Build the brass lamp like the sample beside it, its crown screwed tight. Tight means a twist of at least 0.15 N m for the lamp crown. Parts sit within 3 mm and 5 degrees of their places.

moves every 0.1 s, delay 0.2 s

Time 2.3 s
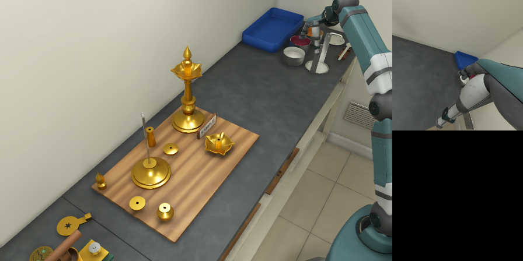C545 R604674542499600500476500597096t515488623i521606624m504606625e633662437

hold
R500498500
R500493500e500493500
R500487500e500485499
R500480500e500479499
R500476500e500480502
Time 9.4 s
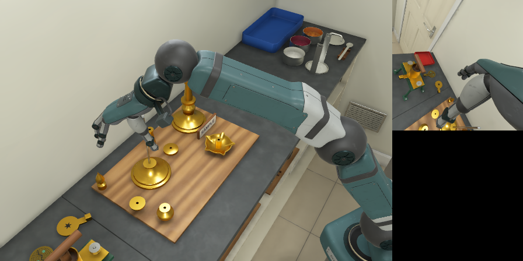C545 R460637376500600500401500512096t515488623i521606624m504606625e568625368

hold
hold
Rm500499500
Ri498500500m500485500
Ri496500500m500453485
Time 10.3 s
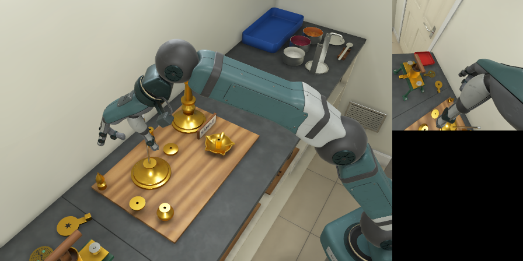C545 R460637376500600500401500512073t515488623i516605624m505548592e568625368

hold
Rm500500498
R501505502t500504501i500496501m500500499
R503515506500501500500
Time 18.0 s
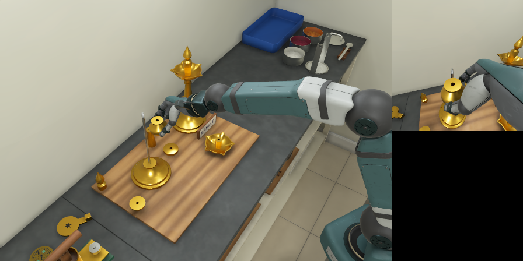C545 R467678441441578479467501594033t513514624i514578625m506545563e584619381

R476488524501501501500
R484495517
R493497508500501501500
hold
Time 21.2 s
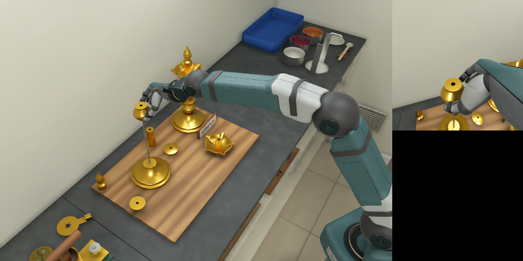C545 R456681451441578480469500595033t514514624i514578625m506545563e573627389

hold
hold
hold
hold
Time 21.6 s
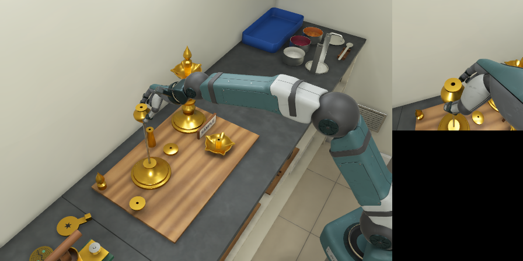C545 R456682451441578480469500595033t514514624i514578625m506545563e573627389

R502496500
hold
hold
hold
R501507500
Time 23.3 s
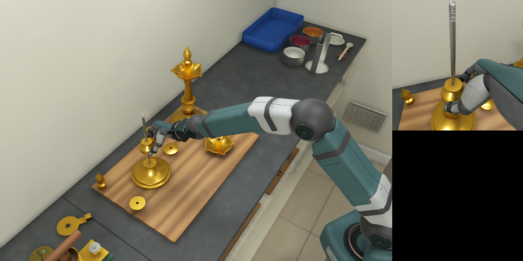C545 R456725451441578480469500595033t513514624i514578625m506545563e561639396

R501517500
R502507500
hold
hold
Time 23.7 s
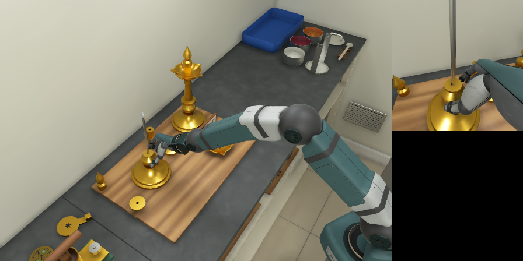C545 R456736451441578480469500595033t513514624i514578625m506545563e558643398

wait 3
R501499499
hold
hold
R501500500t502516498i502484498
R503500501t499500500i500499500
R511497504500501500500t500498500i500502500
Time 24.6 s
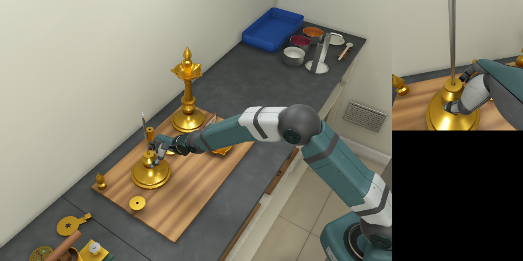C545 R456736451440578480469500595033t514514624i514579625m506545563e558643398

R520495509500503500500t500496500i500504500
R527498517500505501500t500491500i500510500m500499503
R529504525500507501500t501486500i501514500m500500506
R529512534499508501500t501490500m500500506
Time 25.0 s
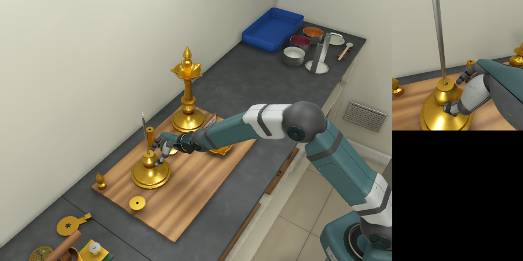C545 R463735455439577483473500596041t514509625i514584626m506544564e562640399

R530517541499509502500m500500506
R529522544500509502500m500499505
R525522542500509501500m500499504
R515518530500506501500t500501500
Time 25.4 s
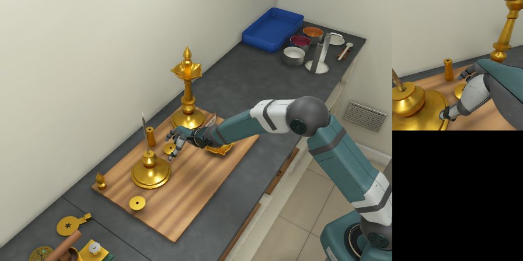C545 R475741471436576490485500599055t515499625i515594625m506544571e564643406

R506514517
R502507507m500500501
R501503502
hold
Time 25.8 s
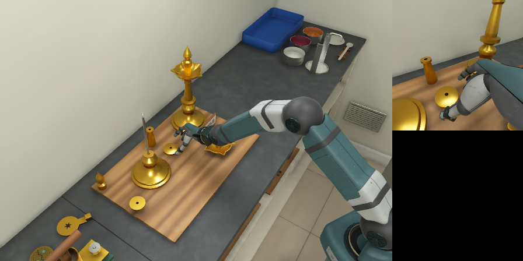C545 R478747480435575494490500600054t515500625i515594625m506543574e564649411

hold
R496504500t500504500i500496500
R493509500500499500500
R490513499i500496500
R490513499500499500500t500503500i500496500
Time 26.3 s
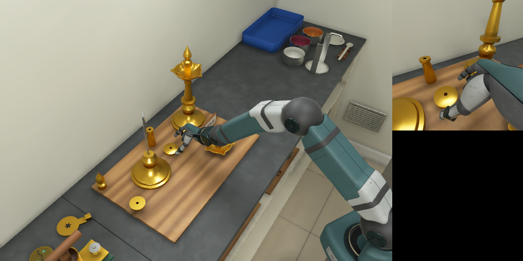C545 R477749480435575494490500599050t515502625i515591625m506543574e563650412

R491510499500499500500t500503500i500496500
R494507499t500503500i500496500
R497504500t500503500i500496500
R499502500t500503500i500495500
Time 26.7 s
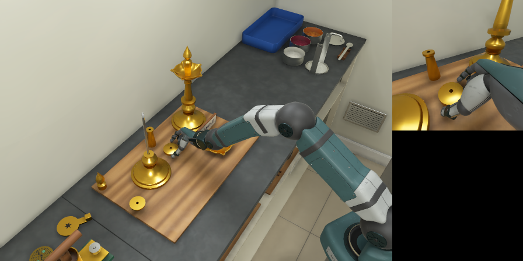C545 R473753479435575492488500599045t515505625i515587625m506543574e560655413

Rt500503500i500495500
Rt500503500i500495500
Rt500503500i500500499
Rt500503500i500501500
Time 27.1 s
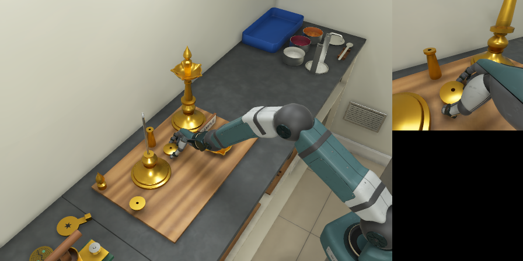C545 R473754479435575492488500599039t515508625i515582625m506543574e560655413

Rt500503500i500495500
Rt501514499i501483499m500500497
Rt502524496i503474495
R500498499t502527495i503473494m500500497
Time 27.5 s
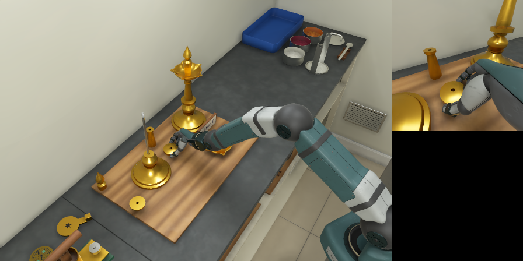C545 R473754479435575492488500599037t515510625i515581625m506543574e560655413

R500491499t502530494i503472493m500500497
R499481499m500500497
R498468497500499500500m500500497
R496457494m500500497
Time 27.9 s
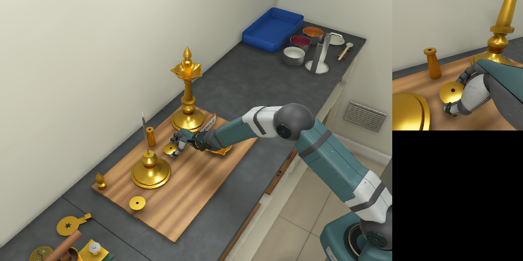C545 R473752479435575492488500599034t515512624i515579625m506543570e561653412

R494449491500498500500
R494446490500498500500m500500497
R493445489500498500500
R493445489500498500500
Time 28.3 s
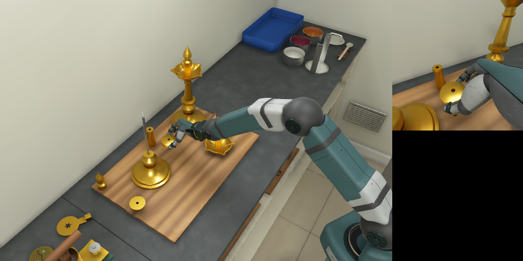C545 R471734477435575491486500599034t514512624i515579625m506543566e565642406

R492445489500498500500m500501498
R491445488500498500500
R491445487500498500500
R491445487500498500500
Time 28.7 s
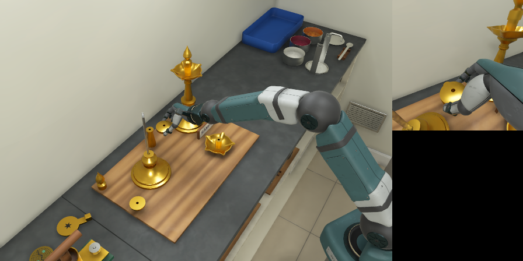C545 R468712472435575489484500599035t514512624i515579625m506544564e571633399

R492446487500498500500
R491446486500497500500
R491451485500497500500
R490460483500497500500
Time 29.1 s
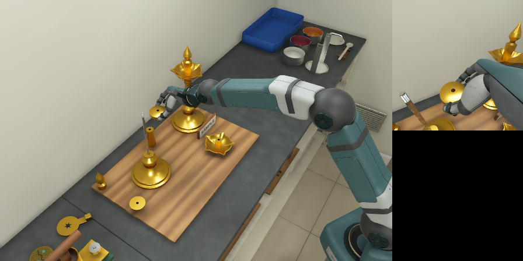C545 R465689467436575487480500598035t514512624i515579625m506544563e575628394

R487474477500496500500
R483488470500495500500
R484496472500495501500
R488499479500496501500
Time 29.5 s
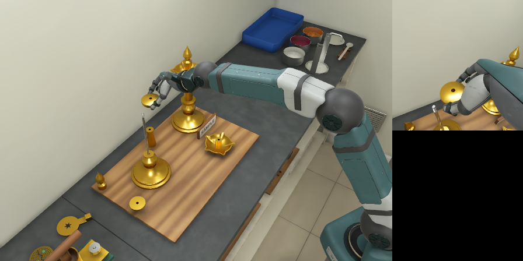C545 R460675459437576484475500597035t514512624i515579625m506544563e575626390

R495500489
R498500495500499500500
hold
hold
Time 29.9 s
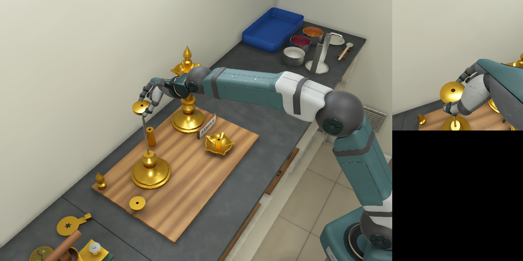C545 R456675451437575481471500596035t514512624i515579625m506544563e574626388

hold
R501501500
R500503500
R500505500t504529494m500501499
R500505500
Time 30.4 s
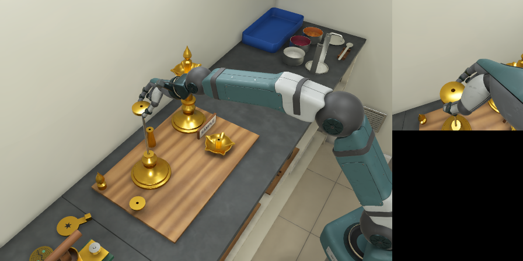C545 R456676451437575481471500596035t514512624i515579625m506544563e574626388

R501505500
R501504500
R501505500
R500505500
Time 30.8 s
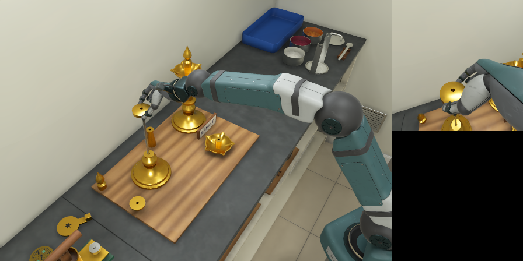C545 R456679451437575481471500596035t516512624i515579625m506545562e574626388

R500505500
R500505500
R501505499
R501505499
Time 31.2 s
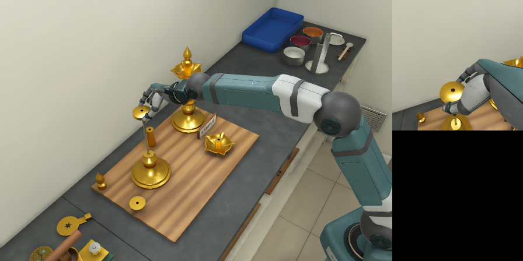C545 R456681452437575481471500596035t516512624i515579625m506545562e573626389

R501504500
R500504500
hold
R500502500t500529494
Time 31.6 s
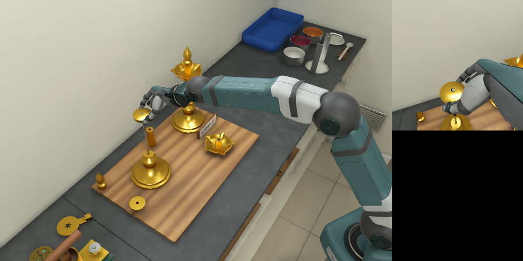C545 R456683451437575481471500596035t516512624i515579625m506545562e573627389

hold
hold
R501507500
R501517499
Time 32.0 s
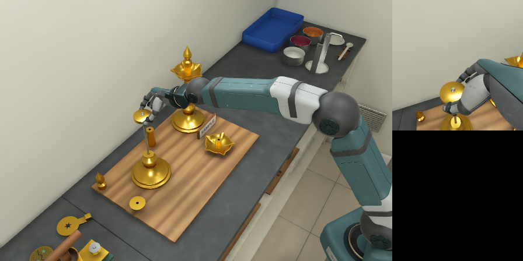C545 R456684451437575481471500596035t514512624i515579625m506545562e573627389

R501529499
R501536499
R501542500t503529494
R500544500
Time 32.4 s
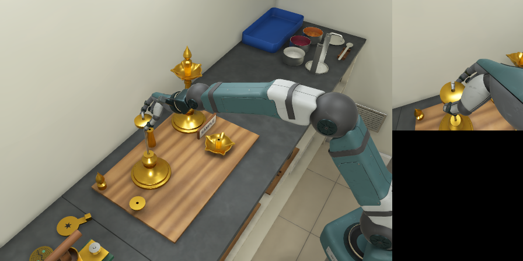C545 R456693451437575481471500596035t514512624i515579625m506545562e571629390

R501544500
R501543500
R501540500
R500535500
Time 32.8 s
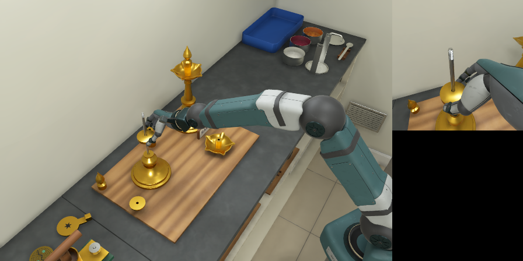C545 R456712451437575481471500596035t514512624i515579625m506545562e566634394

R501526500
R501517500
R501508500
hold
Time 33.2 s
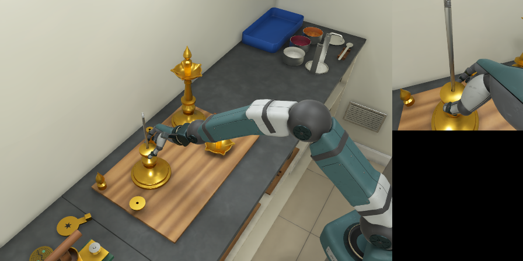C545 R456726451437575481471500596035t514512624i515579625m506545562e562639396

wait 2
R501500500t502522497i502478496
R503500500t501507499i501493499
R510497503500501500500t500499500i500501500
R517494508500503500500t499497500i500503500
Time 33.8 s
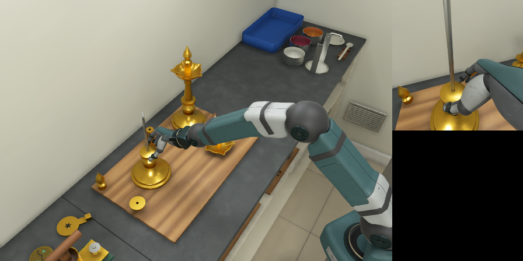C545 R456727451437575481471500596035t515512624i515579625m506545562e562639396

R525492517500505500500t499495500i500505500
R528495527500506500500t500488499i500512500m500499505
R526500537500508500500t500491500m500499506
R521503544500508501500t500495500m500500506
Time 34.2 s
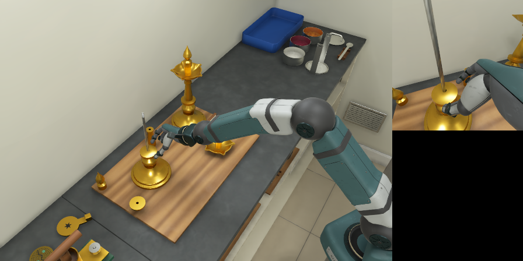C545 R464724457436575484476500597042t515508624i515584625m506545562e566635397

R514506548500508501500m500500506
R507507549500507500500t500501500m500500505
R498509547500505500500m500499504
R491510543500504501500
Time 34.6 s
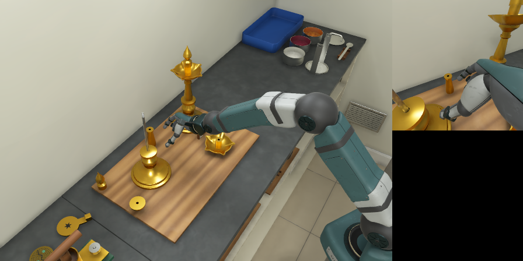C545 R471726475434574491486500599053t515500624i515592625m506544571e567640405

R488510528m500500502
R491509513m500500501
R495505503
hold
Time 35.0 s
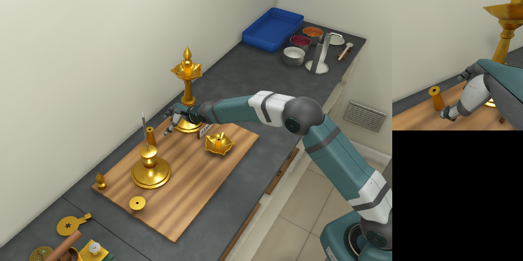C545 R467730489433574494491500600052t515501624i515592625m506544574e563650412

hold
hold
R498502500t500506500i500494500
R495506500500499500500
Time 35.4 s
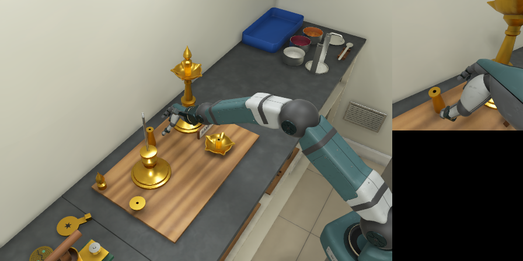C545 R466731490433574494491500600052t515501624i515592625m506544574e563651412

R492509499t500506500i500495500
R491511498500499500500t500505500i500495500
R490511499500499500500t500505500i500495500
R490511499500499500500t500504500i500495500
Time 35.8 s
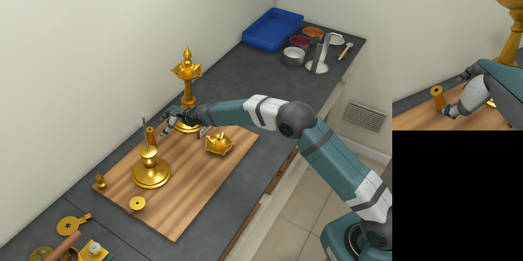C545 R463734489433574493490500599042t515508624i515585625m506544574e561654413

R490511499500499500500t500504500i500495500
R490512498500499500500t500504500i500495500
R490511498500499500500i500495500
R491511498500499500500t500503500i500495500
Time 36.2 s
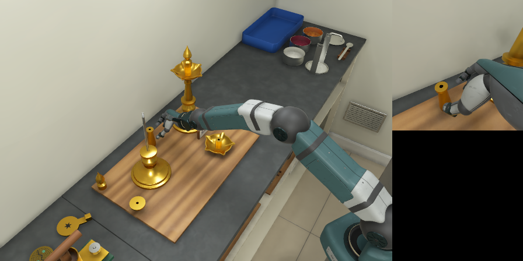C545 R459739489433574492488500599033t515513624i515579625m506544574e558660414

R491509499t500504500i500495500
R492509499500499500500t500504500i500495500
R493507500t500504500i500495500
R495506500t500504500i500495500
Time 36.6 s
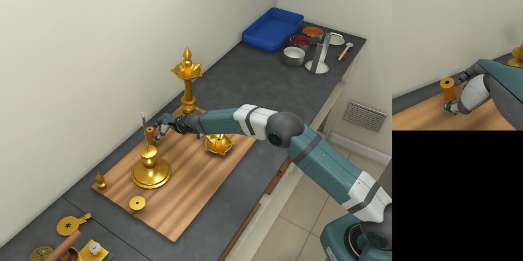C545 R455743488434574491487500599026t515517624i515573625m506544574e555665414

R496505499t500504500i500495500
R497504499t500504500i500495500
R498502500t500504500i500495500
R499500500501500500500t500504500i500497500
